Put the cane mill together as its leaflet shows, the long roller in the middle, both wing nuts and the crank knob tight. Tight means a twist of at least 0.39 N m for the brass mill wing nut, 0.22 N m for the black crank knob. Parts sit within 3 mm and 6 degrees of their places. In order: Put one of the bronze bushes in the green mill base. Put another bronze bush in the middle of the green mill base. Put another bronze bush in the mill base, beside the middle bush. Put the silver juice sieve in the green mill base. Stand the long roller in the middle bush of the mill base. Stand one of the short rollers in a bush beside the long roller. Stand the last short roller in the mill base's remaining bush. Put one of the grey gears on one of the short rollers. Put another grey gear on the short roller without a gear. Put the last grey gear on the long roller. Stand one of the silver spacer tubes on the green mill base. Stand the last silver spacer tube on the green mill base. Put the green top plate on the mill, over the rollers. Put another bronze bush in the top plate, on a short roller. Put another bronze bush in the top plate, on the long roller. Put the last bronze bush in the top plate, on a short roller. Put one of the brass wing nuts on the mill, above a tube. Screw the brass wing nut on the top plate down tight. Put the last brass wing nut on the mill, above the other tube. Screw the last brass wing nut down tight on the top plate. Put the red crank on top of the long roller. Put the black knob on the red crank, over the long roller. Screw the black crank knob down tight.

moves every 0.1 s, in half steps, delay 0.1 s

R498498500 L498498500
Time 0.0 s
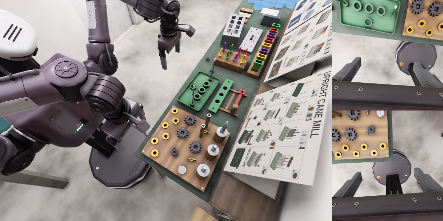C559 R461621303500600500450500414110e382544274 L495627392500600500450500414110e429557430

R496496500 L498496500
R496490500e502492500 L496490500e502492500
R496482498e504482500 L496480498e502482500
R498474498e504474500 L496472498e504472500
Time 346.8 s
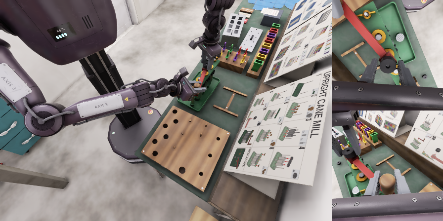C559 R528641363581547535540500408029e404596307 L537643396500600500444500583042e519540460

L498498502500398500500
L498498502500398500500
L496498500500400500500
L496498500500398500500e502508500
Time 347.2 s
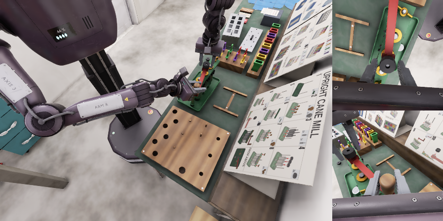C559 R528641363581547535540500408029e404596306 L537642396500600500402500520042e519540460

L498498500500398500500
L498498500500398500500
L496498502500400500500
L496498500500400500500
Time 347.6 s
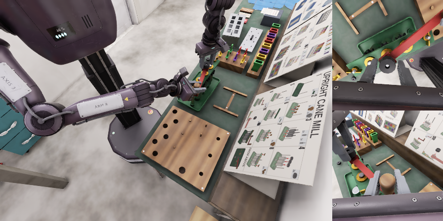C559 R528641363581547535540500408029e404596307 L537642396500600500416500446042e518541460

L498498500500398500500e500510502
L498498500500398500500
L498498500500398500500
L496498502500406500500
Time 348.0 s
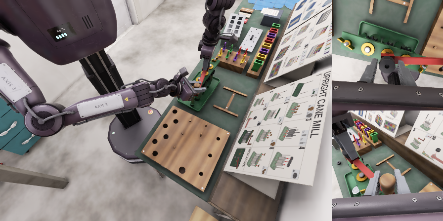C559 R528641363581547535540500408029e404596307 L537642396500600500479500402042e518542460

L496498502498442500500
L496498500498480500500
hold
L498498500
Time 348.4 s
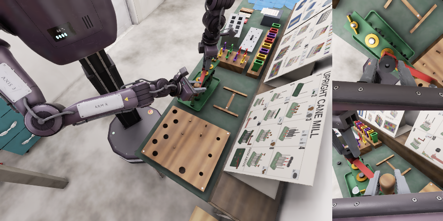C559 R528641363581547535540500408029e404596307 L537642396500600499505499400042e518542461

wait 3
L496500500
hold
hold
L498498502
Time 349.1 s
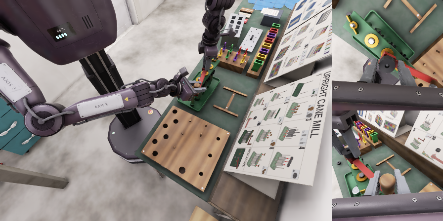C559 R528641363581547535540500408029e404596307 L537643396500600499504499400042e518542460

hold
L498500500502508500460
R498498502500498498500 L498500500502522500460
L498500500500548498460
R498498500 L498500502500578498500
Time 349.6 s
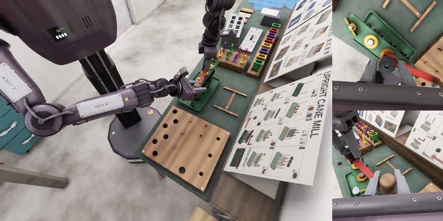C559 R529641363581546536541500409029e404596307 L537643396500600500492500400042e519542460

L496498502500598500465e502504498
L496498500502606500500
L498498500502606500500
L498498502500606500500
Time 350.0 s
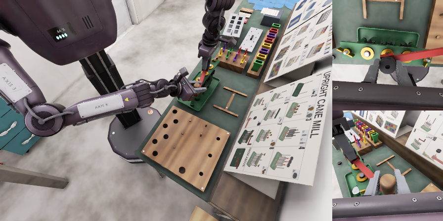C559 R529641363581546536541500409029e404596307 L537643396500600500426500432032e519542460

L498498502500606500500
L498498500500606500500e504502496
L498498500502608500500
L498498500500608498500
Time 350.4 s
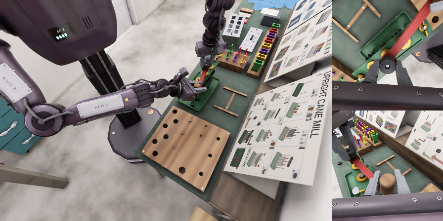C559 R529641363581546536541500409029e404596306 L537643396500600500400500506032e519541459

L496498500500606498500
L498498500500606498500
L498498500500606500500e502504500
L498498500500606500500
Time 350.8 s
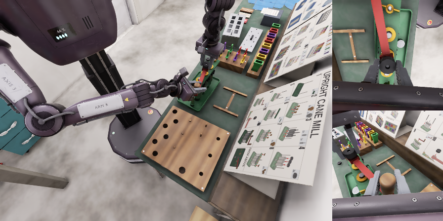C559 R529641363581546536541500409029e404596306 L537643396500600500436499577032e519540459

L498498500500608498500
L498498500498606500500
L498498500500606500500
L496498500500606500500
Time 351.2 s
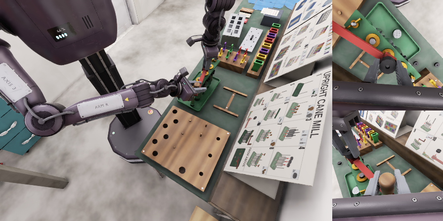C559 R529641363581546536541500409029e404596307 L537643396500600501512499599032e520539458

L498498500498606500500e500502500
L498498500498606500500
L498498500500608500500
L496496500500608500500
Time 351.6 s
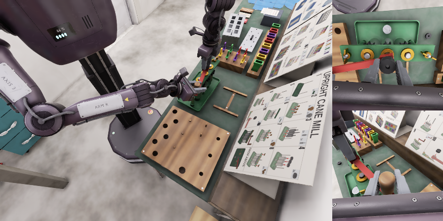C559 R529641363581546536541500409029e404596307 L537643396500600501580499560032e520539458

L496496500500606500500
L498496500500606500500e500504500
L498496500500606502500
L496496500500606502500
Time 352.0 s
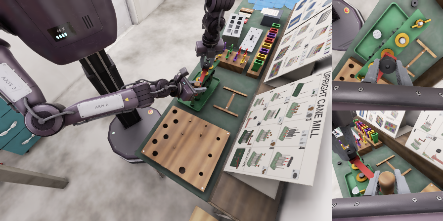C559 R529641363581546536541500409029e404596306 L537643396500600501599500483032e520539458

L496496500500606500500
L496496500500606500500
L498496500500582502500
L498496500500540500500
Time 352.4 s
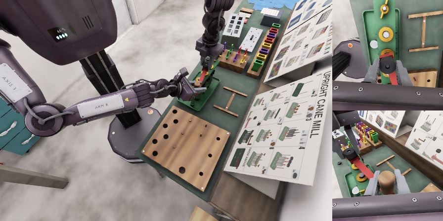C559 R529641363581546536541500409029e404596306 L537643396500600500558500418032e520537458

L496496500500510500500
hold
hold
L496496502500454500510
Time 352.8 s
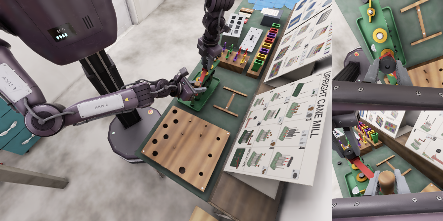C559 R529641363581546536541500409029e404596306 L537643396500600500550500413032e520537458

L496496502500408500500e500510502
L496496502500394500500
L496496500500392500500
L496498500500390500500
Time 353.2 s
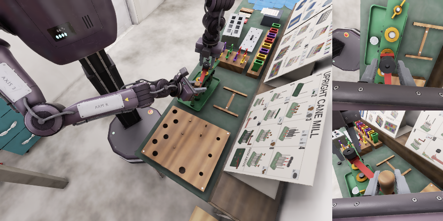C559 R529641363581546536541500409029e404596307 L537643396500600500596500470042e520538458

L498498500500392500500
L498498502500392500500e500508502
L498498502500390500500
L498498500500390500500
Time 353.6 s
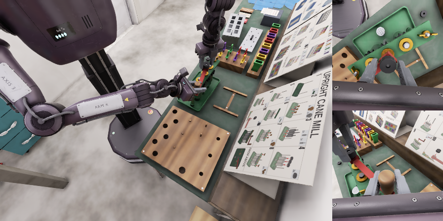C559 R529641363581546536541500409029e404595307 L537643396500600500586500551042e520539459

L496500500500392500500
L496498500500392500500
L498498502500392500500e498508502
L498498502500392500500
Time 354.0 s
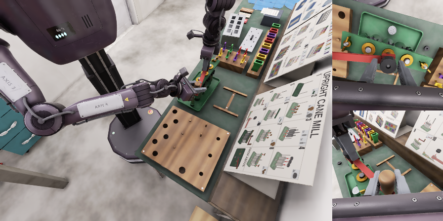C559 R529641363581546536541500409029e404596307 L537643396499600500521500598042e519540459

L496498500500392500500
L496498500500392498500
L498498500500390498500
L498498500500390500500e502510500
